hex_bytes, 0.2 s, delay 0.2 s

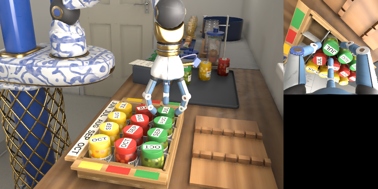R 66 332 700, 0 100 1, -8 1 -100, 57, tips 0 -37 146, 32 18 146, -32 18 147. Base. Camera 427, 0 39 92, 100 0 0

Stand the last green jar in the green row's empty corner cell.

87A5BB7D17FA80876798D800800800800800800800800800800800800
